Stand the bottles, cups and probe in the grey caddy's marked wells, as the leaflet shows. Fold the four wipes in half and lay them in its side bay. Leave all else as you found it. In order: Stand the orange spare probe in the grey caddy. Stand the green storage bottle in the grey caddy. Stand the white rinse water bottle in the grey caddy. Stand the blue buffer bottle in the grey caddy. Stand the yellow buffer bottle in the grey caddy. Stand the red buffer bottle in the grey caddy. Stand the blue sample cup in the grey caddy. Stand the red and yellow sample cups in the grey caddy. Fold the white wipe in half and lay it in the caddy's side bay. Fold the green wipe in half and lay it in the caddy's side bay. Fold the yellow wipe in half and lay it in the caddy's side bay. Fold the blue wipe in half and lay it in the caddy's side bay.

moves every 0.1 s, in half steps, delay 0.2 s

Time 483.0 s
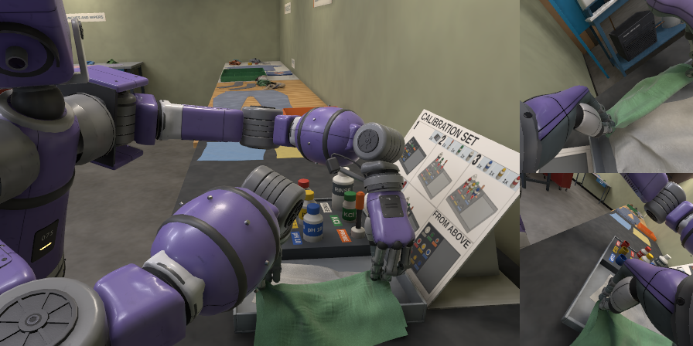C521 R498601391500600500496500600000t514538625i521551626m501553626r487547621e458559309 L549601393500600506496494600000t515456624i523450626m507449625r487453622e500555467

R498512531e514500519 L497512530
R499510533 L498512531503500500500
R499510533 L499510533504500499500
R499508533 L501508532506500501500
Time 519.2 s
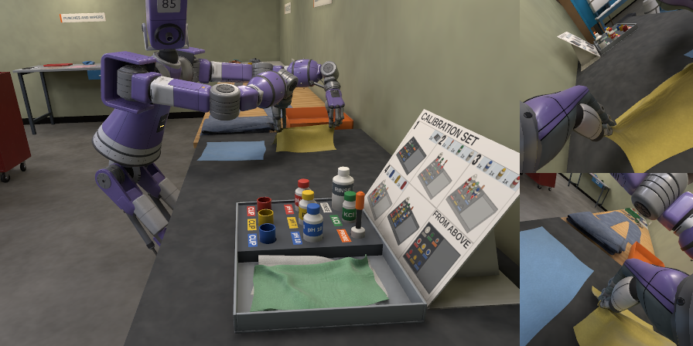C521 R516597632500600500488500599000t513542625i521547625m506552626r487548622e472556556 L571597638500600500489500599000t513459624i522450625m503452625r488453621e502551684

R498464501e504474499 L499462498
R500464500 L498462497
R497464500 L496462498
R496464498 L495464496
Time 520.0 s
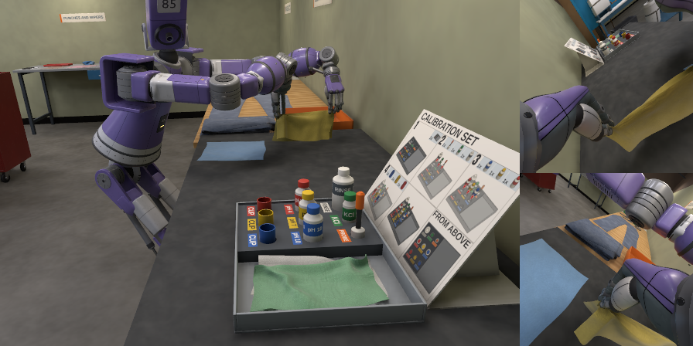C521 R515582632500600500488500599000t513542625i521547625m506552626r487547622e473548555 L570582637500600500489500599000t513459624i521450625m503452626r488453621e503545685

R483462477 L483462473500502500500e498484501
R480462473500504500500 L479462468e502482499
R480462473t508542474 L481462467498504501500
R479462471498504501500 L481464467
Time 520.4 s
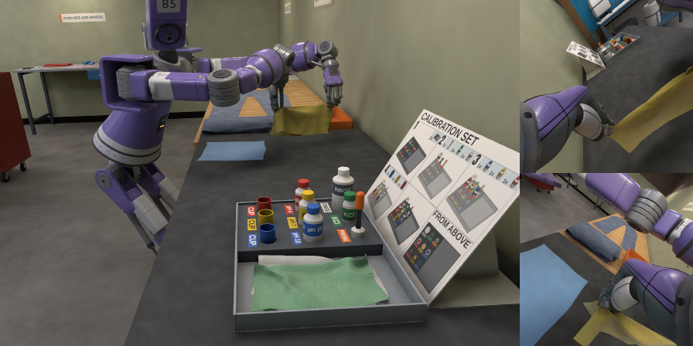C521 R514576630500600500489500599000t513542625i521547625m506552626r487547622e472544552 L568575634500600500489500599000t513459624i521450625m503452626r488453621e503542685

R479462471 L479462465
R479462468500502500500 L479462468500502500500
R479462468500502500500e486478468 L478462467
R477464469e486478471 L478464467500504500500
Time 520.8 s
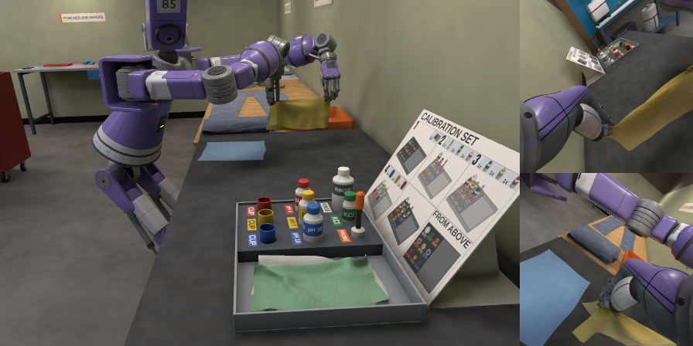C521 R509567623500600499492501600000t513542624i521548625m506552626r487547622e470541545 L563567627500600500491500600000t513459624i521451625m503452626r488453621e503538684

R479464471498502501500e484480472 L479464468
R479462471500504500500 L481462467
R480464470 L481466467500502500500
R477462469501502502500 L479462465
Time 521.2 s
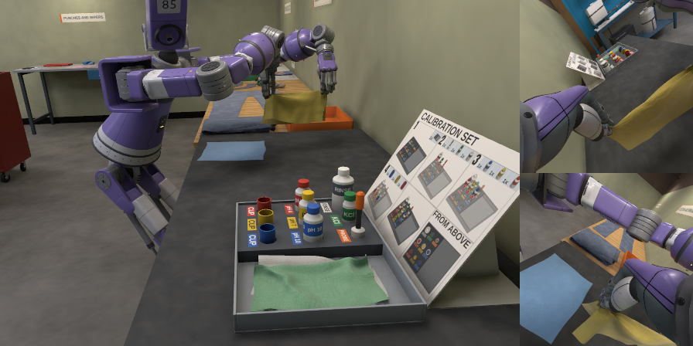C521 R505559617500600499493501600000t513542624i521548625m506552626r487547622e467537539 L559559620500600500493500600000t513459624i521451625m503452626r488453621e503535682

R479462468 L478462467500504500500
R479464471500502500500 L479464468
R481466474498504501500 L483468470
R486476481 L487476479
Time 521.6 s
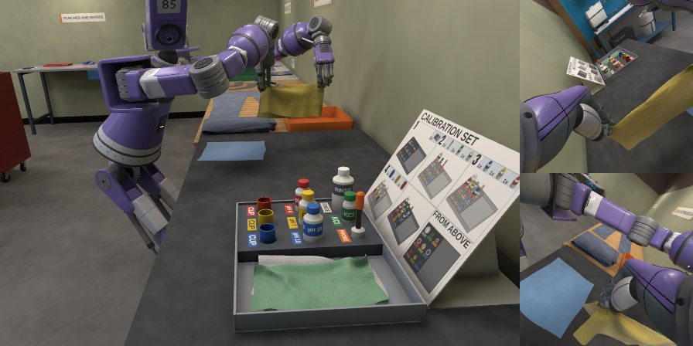C521 R501553611500600500495500600000t513542624i521548625m506552626r487547622e464534534 L555553614500600500494500600000t513459624i521451625m503452626r488453621e503531678

R492486489 L493486488500502500500
R495492494500500500500 L498492494
L499496496
R499498498 L499498498
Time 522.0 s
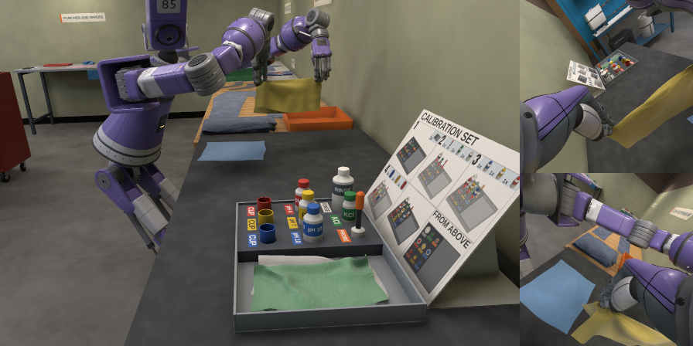C521 R497547606500600499497501600000t513542624i521548625m506552626r487547622e462532531 L552547608500600500495500600000t513459624i521451625m503452626r488453621e503529675

hold
L500500500
hold
hold
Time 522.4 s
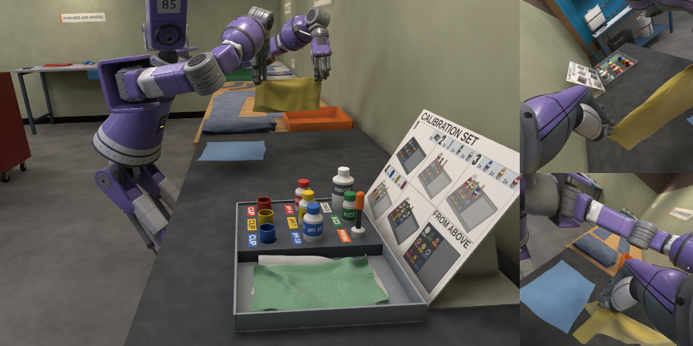C521 R497546606500600499496501600000t513542624i521548625m506552626r487547622e462531531 L552546608500600500496500600000t513459624i521451625m503452626r488453621e503528675

hold
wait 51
B500499500
B501497500
B502495500
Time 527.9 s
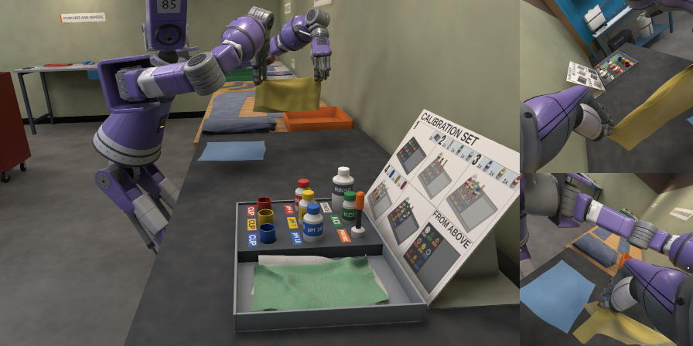C521 R497546606500600499497501600000t513542624i521548625m506552626r487547622e462531531 L552546608500600500496500600000t513459624i521451625m503452626r488453621e503528675

B502493500
R500500497 B503492500
B503490500
B504488500
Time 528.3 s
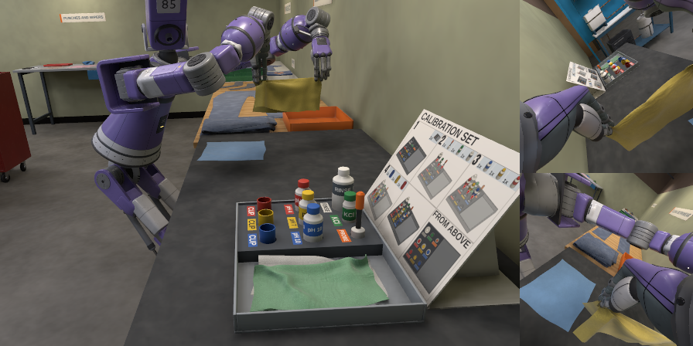C521 R497546604500600499497501600000t513542624i521548625m506552626r487547622e462531529 L552546606500600500496500600000t513459624i521451625m503452626r488453621e503528673

B504486500
B505484500
B506482500
B507481500
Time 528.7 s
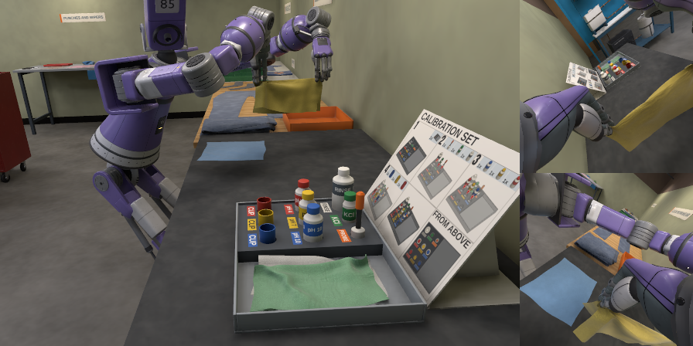C521 R497546599500600499497501600000t513542624i521548625m506552626r487547622e462531524 L552546601500600500496500600000t513459624i521451625m503452626r488453621e503528668

B507479500
R500500500 B507477500
B507476500
B508475500
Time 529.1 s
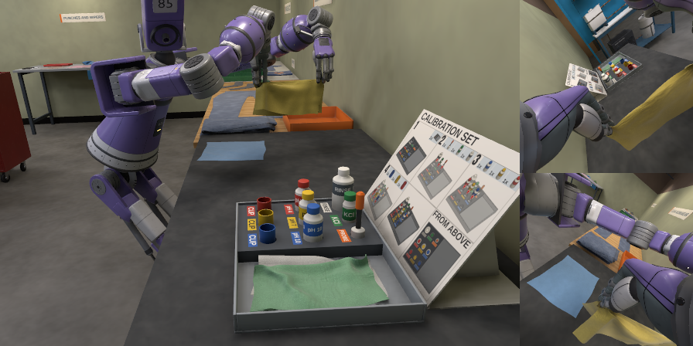C521 R497546591500600499497501600000t513542624i521548625m506552626r487547622e462531516 L552546593500600500496500600000t513459624i521451625m503452626r488453621e504528660

B509473500
B510471500
B510470500
B510469500
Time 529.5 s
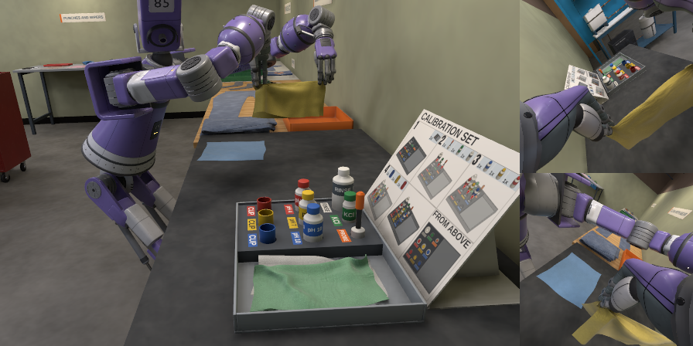C521 R497546580500600499497501600000t513542624i521548625m506552626r487547622e462531505 L552546582500600500496500600000t513459624i521451625m503452626r488453621e503528649

B510467500
B511466500
B511465500
B512463500
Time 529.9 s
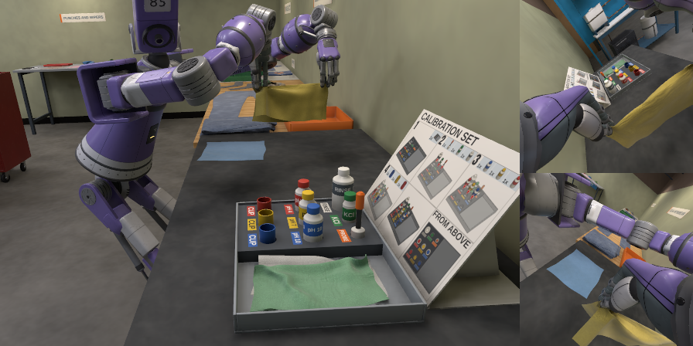C521 R497546569500600499496501600000t513542624i521548625m506552626r487547622e462531491 L552546570500600500496500600000t513459624i521451625m503452626r488453621e503528636

B512463500
B513462500
B513461500
B513460500
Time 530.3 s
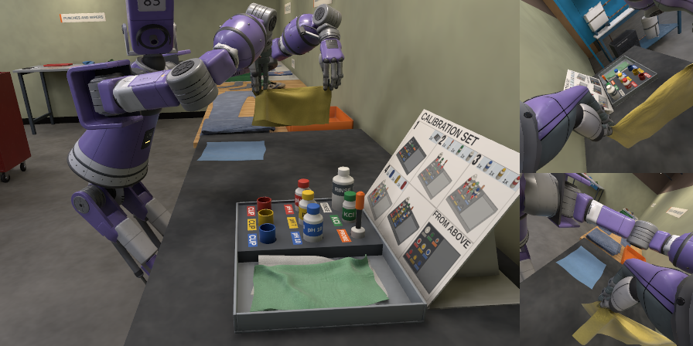C521 R497546551500600499497501600000t513542624i521548625m506552626r487547622e462531476 L552546553500600500496500600000t513459624i521451625m503452626r488453621e503528620

B513460500
B513459500
B514457500
B514458500
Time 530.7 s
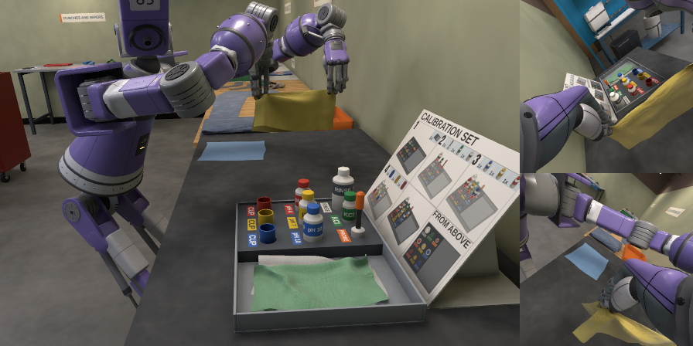C521 R497546534500600499497501600000t513542624i521548625m506552626r487547622e462531459 L552546536500600500496500600000t513459624i521451625m503452626r488453621e504528603

B514458500
B514457500
B514456500
B514456500
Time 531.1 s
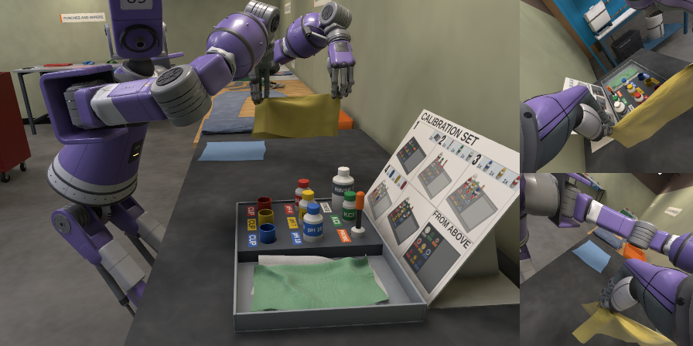C521 R497546516500600499497501600000t513542624i521548625m506552626r487547622e462531441 L552546518500600500496500600000t513459624i521451625m503452626r488453621e504528585

B514456500
B514457500
B514457500
B514456501
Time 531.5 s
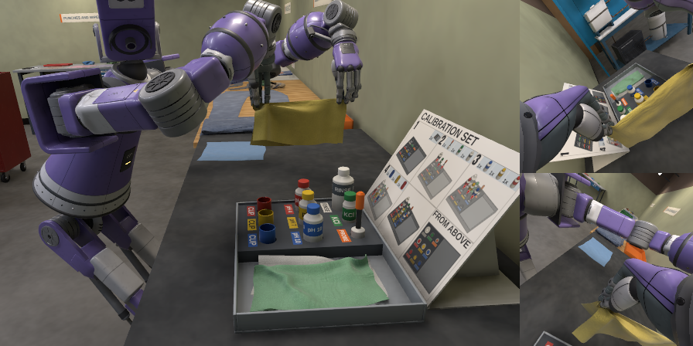C521 R497546497500600499497501600000t513542624i521548625m506552626r487547622e462531422 L552546499500600500496500600000t513459624i521451625m503452626r488453621e504528566

B514456501
B514458500
B514458499
B514458500
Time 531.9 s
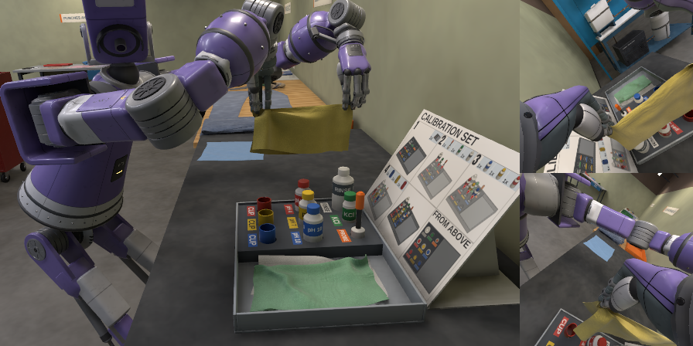C521 R497546478500600499496501600000t513542624i521548625m506552626r487547622e462531403 L552546480500600500496500600000t513459624i521451625m503452626r488453621e503528547

B513458500
B513459500
B513459500
B513460500
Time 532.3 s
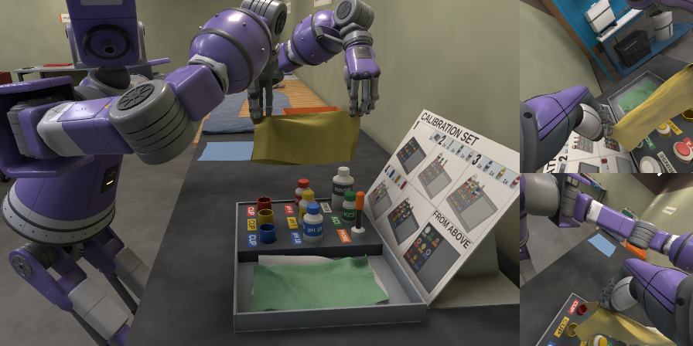C521 R497546462500600499496501600000t513542624i521548625m506552626r487547622e462531385 L552546464500600500496500600000t513459624i521451625m503452626r488453621e504528529

B512461500
B512462500
B512463500
B512464500
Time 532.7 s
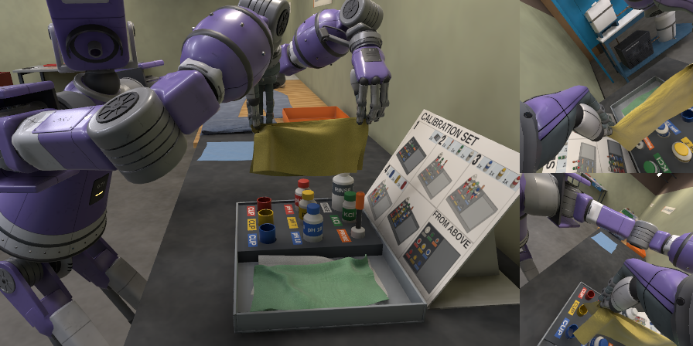C521 R497546443500600499496501600000t513542624i521548625m506552626r487547622e462531368 L552546445500600500496500600000t513459624i521451625m503452626r488453621e504528512

B511465500
B511467500
B511468500
B510470500
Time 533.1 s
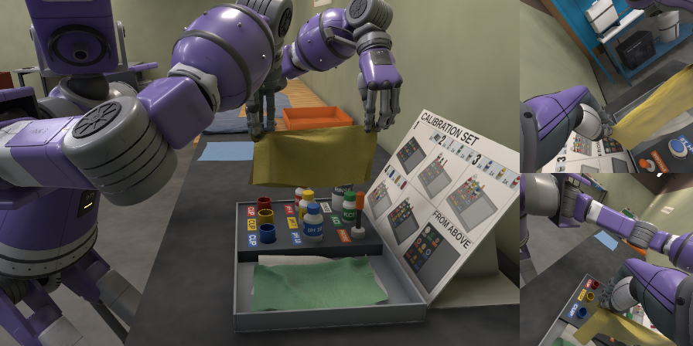C521 R497546427500600499496501600000t513542624i521548625m506552626r487547622e462531352 L552546429500600500496500600000t513459624i521451625m503452626r488453621e504528496

B509471500
B509472500
B509473500
B508476500
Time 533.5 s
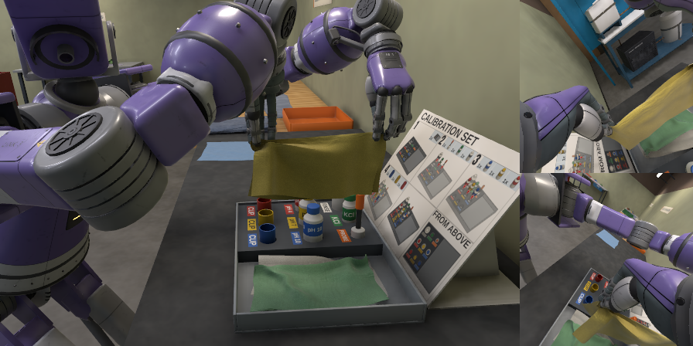C521 R497546414500600499496501600000t513542624i521548625m506552626r487547622e462531339 L552546416500600500496500600000t513459624i521451625m503452626r488453621e504528483

B507477500
B507478500
B507479500
B506481500
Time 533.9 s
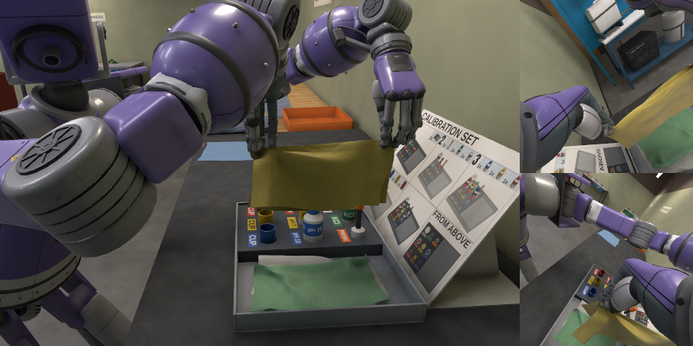C521 R497546403500600499496501600000t513542624i521548625m506552626r487547622e462531328 L552546405500600500496500600000t513459624i521451625m503452626r488453621e504528472

B505483500
B505485500
B504487500
B504489500
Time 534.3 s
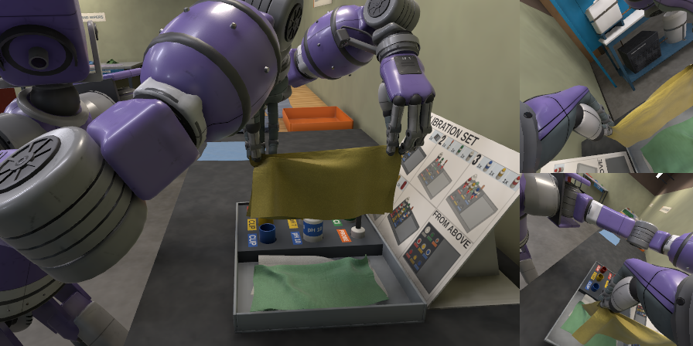C521 R497546395500600499496501600000t513542624i521548625m506552626r487547622e462531320 L552546397500600500496500600000t513459624i521451625m503452626r488453621e504528464

B503491500
B503493500
B502494500
B501496500
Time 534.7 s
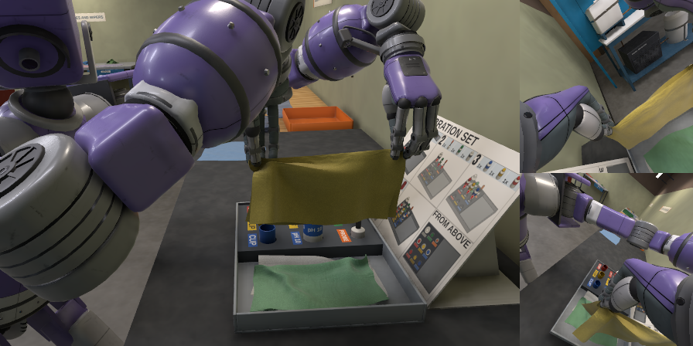C521 R497546390500600499496501600000t513542624i521548625m506552626r487547622e462531315 L552546392500600500496500600000t513459624i521451625m503452626r488453621e504528459

hold
hold
hold
hold
